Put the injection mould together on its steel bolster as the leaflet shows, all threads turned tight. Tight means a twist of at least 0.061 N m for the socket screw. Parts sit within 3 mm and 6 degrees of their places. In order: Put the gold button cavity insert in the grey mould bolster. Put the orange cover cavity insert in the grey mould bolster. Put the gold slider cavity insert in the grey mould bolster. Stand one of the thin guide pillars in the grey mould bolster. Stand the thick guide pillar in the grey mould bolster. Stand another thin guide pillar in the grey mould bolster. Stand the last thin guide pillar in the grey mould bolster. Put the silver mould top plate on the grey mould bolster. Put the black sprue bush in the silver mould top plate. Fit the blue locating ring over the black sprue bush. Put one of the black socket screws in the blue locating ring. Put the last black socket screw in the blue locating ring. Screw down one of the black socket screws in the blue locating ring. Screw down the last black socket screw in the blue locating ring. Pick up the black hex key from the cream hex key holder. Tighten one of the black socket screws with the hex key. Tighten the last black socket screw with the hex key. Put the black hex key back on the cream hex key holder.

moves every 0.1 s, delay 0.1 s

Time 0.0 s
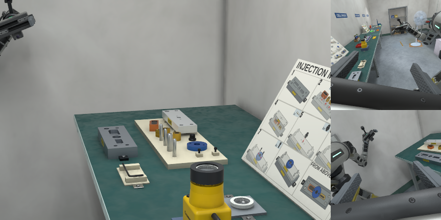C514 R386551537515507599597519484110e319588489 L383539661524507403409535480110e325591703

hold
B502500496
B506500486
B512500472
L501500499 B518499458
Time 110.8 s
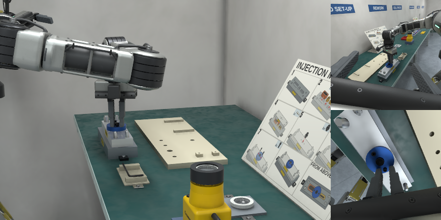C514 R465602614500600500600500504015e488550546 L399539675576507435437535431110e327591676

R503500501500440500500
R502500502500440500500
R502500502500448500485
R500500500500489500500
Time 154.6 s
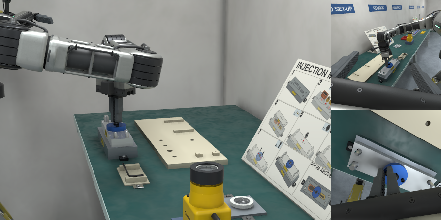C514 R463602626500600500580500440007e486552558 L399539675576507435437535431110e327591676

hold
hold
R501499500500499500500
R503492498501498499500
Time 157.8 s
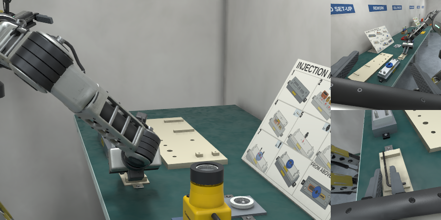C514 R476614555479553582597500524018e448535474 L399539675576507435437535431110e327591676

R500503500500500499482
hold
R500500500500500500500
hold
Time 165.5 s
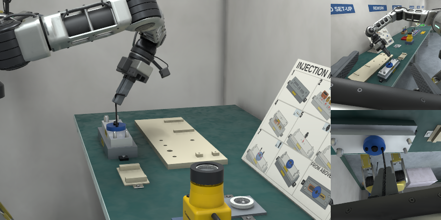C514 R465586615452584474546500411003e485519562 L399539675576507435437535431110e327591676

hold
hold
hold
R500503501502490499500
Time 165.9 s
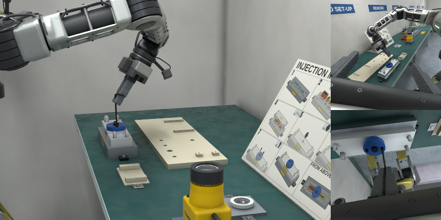C514 R464586615449584479538500408003e485518559 L399539675576507435437535431110e327591676

R500503501502479499500
R499502501501473499500
R500502500501471500500
R500502500501471500500
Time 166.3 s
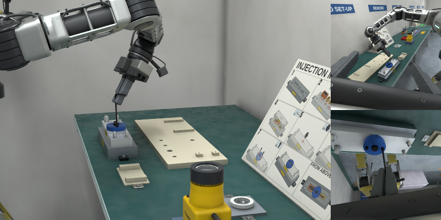C514 R465586615458584466563499422003e484518564 L399539675576507435437535431110e327591676

R500502500501473500500
R500502500501482500500
R500502500501494500500
R500502500501504500500
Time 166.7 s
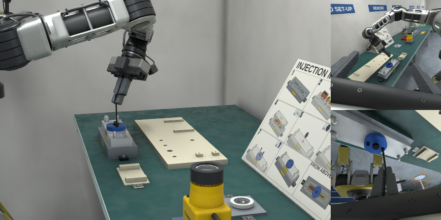C514 R465586615470584455583500444004e481519571 L398539675576507435437535431110e327591676

R499502500501509500500
R499502500501507500500
R500501500
R500498500
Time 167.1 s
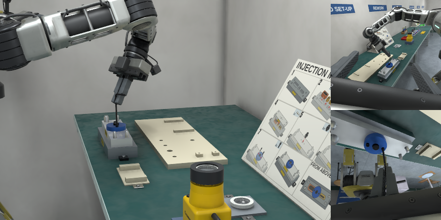C514 R465586615465584459577500436004e482519569 L399539675576507435437535431110e327591676

R500495500500499500500
R500493500
R499492500500498500500
R499495500500491500500
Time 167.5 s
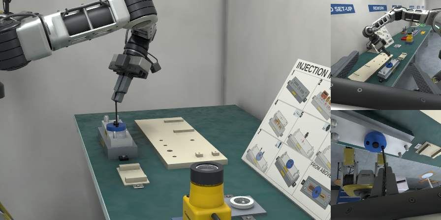C514 R465584615466584459577500437004e482518569 L399539675576507435437535431110e327591676

R499499501500482500500e493495513
R500501502499472500500
R500500504499465500500
R500500505499460500500
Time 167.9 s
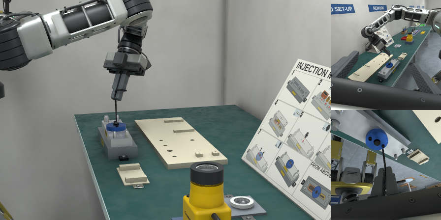C514 R464583616480584450593500464004e479517573 L399539675576507435437535431110e327591676

R500501506500458500500
R501501507500458499500
R500500508500458499500e485482512
R500500508500458500500e485479509
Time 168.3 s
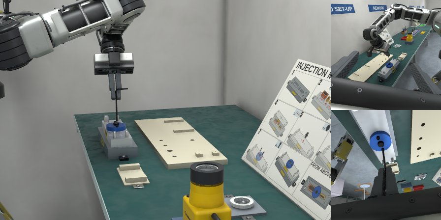C514 R465584619514584447597500525004e474515581 L399539675576507435437535431110e327591676

R500500509499458500500e490485504
R499501509500460500500e495491501
R498500510500463500500
R499500508500472500500
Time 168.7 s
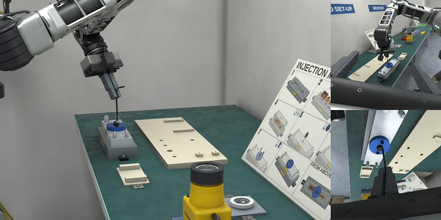C514 R464584623543583465564499577004e470508583 L399539675576507435437535431110e327591676

R499500505500481500500
R499500503500490500500
hold
hold
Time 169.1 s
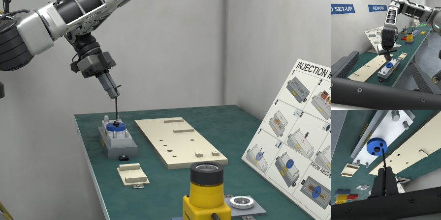C514 R464584625550583476543500590004e470506582 L399539675576507435437535431110e327591676

hold
R499504500
R498508501499501501500
R499508501
R500505501
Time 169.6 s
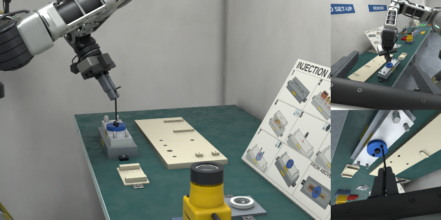C514 R463585625550583476544500590004e470508583 L399539675576507435437535431110e327591676

hold
hold
R499503499501500502500
R498502499502500503500
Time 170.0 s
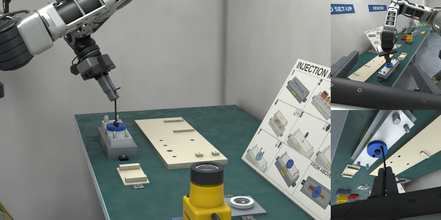C514 R463585625550583475544501590004e469508584 L398539675576507435437535431110e327591676

hold
R498502500
R499502500
R501502501
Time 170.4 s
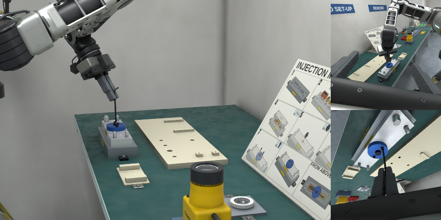C514 R463585625549584476544500590004e470508583 L399539675576507435437535431110e327591676

R501501500
R501501498
hold
R500501498
